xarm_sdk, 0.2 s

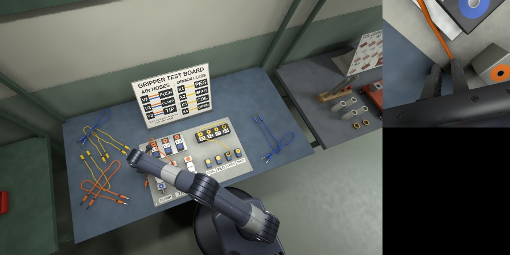R 511 435 26, 0 0 -100, -48 -88 0, 18. Base. Camera 249 301 1086, 35 -16 -92, -34 -94 3
arm.set_servo_cartesian([511.4, 434.6, 25.9, 179.8, 0.0, -28.4])
arm.set_gripper_position(140)
base.move(0.0, 0.0, 0.0)

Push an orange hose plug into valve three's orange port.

arm.set_servo_cartesian([506.4, 440.8, 26.4, 179.9, 0.0, -28.4])
arm.set_gripper_position(94)
